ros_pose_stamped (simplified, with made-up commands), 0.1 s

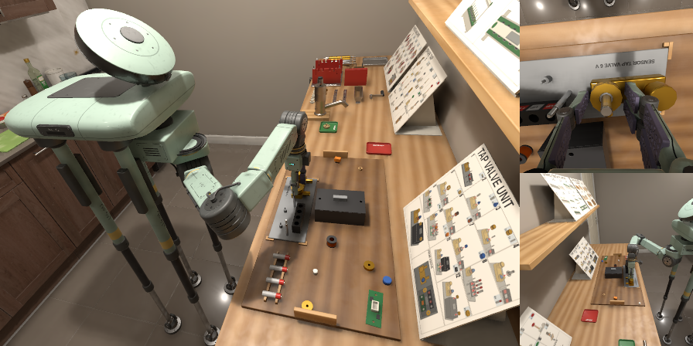R 565 77 67, 0 0 -100, 10 100 0, 51. Base. Camera 723 -694 727, -28 75 -60, 96 26 -12
pose: {position: {x: 0.5648, y: 0.0769, z: 0.0669}, orientation: {x: -0.050, y: -0.999, z: -0.002, w: 0.001}}
gripper: {position: 0.0506}
base: {forward: 0.0000, left: 0.0000, turn_left: 0.000}

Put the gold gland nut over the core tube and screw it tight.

pose: {position: {x: 0.5648, y: 0.0768, z: 0.0669}, orientation: {x: 0.198, y: -0.980, z: -0.001, w: 0.001}}
gripper: {position: 0.0356}
base: {forward: 0.0001, left: -0.0001, turn_left: 0.000}
